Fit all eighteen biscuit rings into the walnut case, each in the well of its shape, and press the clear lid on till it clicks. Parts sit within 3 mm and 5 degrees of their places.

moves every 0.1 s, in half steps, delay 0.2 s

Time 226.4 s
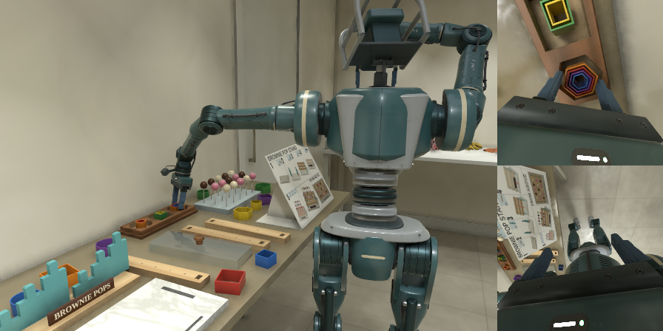C512 R615511597500600500596499473110e682470566 L424624621482598490448500585064e469531573

L500478500
L500458500
L503434499e491492458
L507414499500502500514e490492447
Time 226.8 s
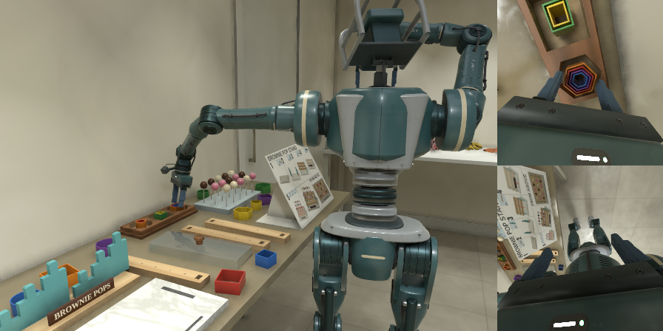C512 R615511597500600500596499473110e682470566 L424621621482598490448500585064e468531572

L512402497e494494446
L522398495501504498500
L535400492502506496500
L555416491502510496500
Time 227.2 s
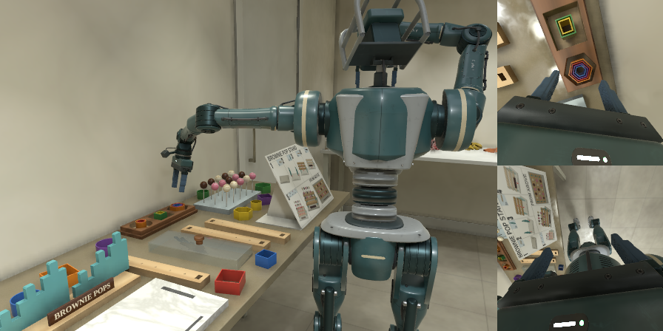C512 R615511597501600500596499473110e681470566 L426603621482598490449499586078e467529562

L578442486503514495500
L595470481502518492500e502496448
L605488479502520490500e503504451
L610498479502520490500
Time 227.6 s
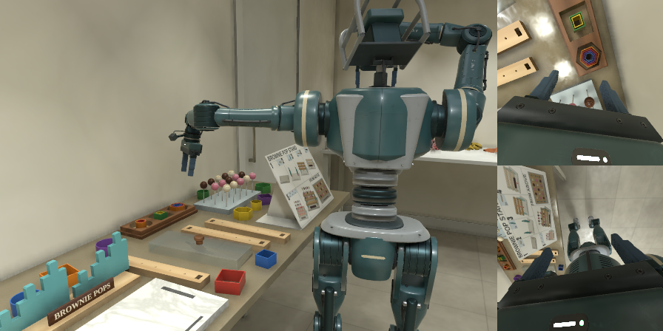C512 R615511597501600500596499473110e682470566 L439587619484599494456499590078e466526551

L610502479502520490500
L610504477502520490500
L612502478503522488500e506502474
L610508479502522487500e504508482
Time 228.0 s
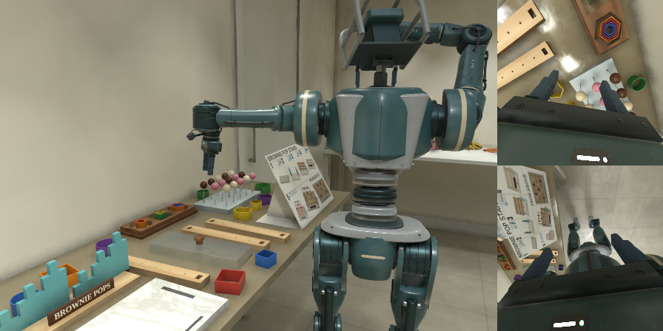C512 R615511597501600500596499473110e682470566 L458587615488599497468499595078e467526542

L607520480501520489500e502510492
L595542481500518491500
L578566486502514492500
L554588488501510494500
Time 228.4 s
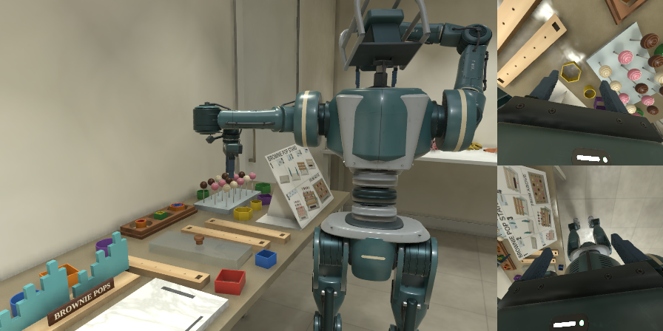C512 R615511597501600500596499473110e681470566 L483589610495600500484499599078e468527537

L535596492500506496500
L520592494499504497500e494504537
L510580498e495510535
L503562499e496508527
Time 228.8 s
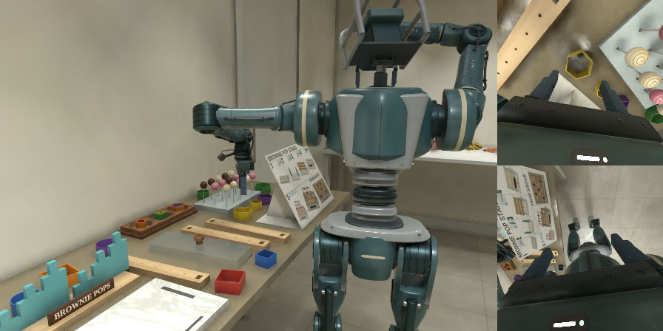C512 R615511597501600500596499473110e682470566 L493607608499600501490499600078e468527541

L501542498
L501522498
hold
hold
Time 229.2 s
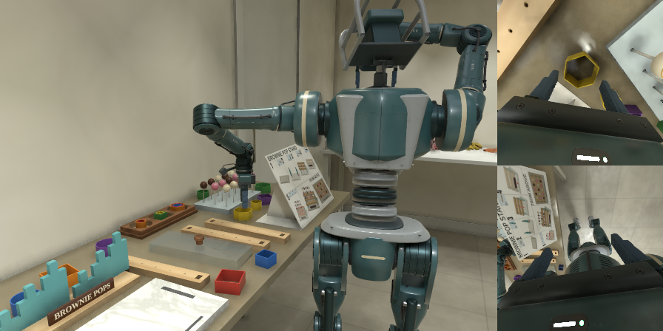C512 R615511597500600500596500473110e682470566 L494619608499600500490500600078e467528548

L500500500
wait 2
L499508502
L499518502501498498500
L499524502
L500524500
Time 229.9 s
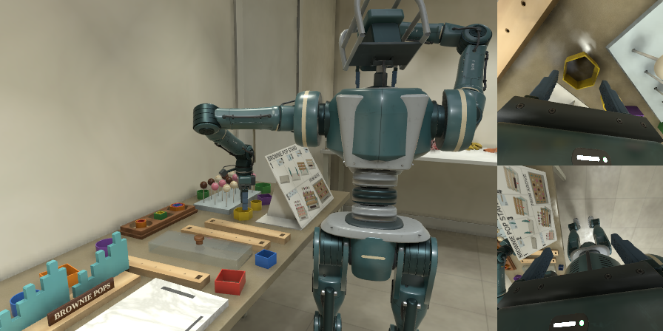C512 R615511597500600500596499473110e681470566 L494621608499600501490499600078e467528549

L500520500
L500514500
hold
hold
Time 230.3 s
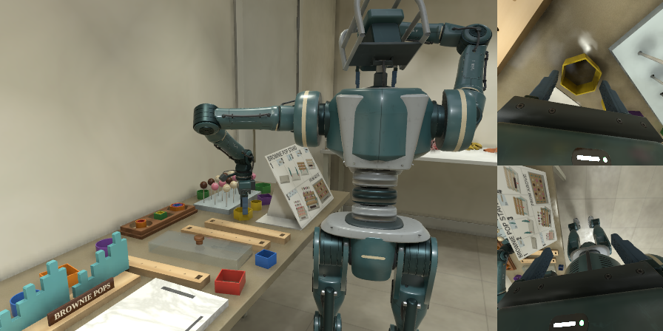C512 R615511597500600500596499473110e681470566 L494625608500600501489499599078e466528552

hold
L502500501500500500485
hold
L500500500
hold
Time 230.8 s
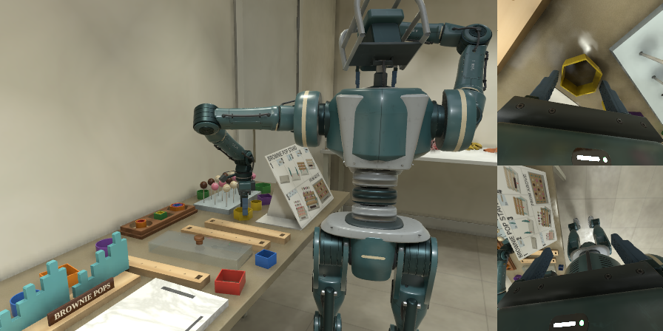C512 R615511597500600500596499473110e681470566 L494626608500600501489499599073e466528552

hold
L500500500500498500496
L500492500
L500478500500500500500
L500454500
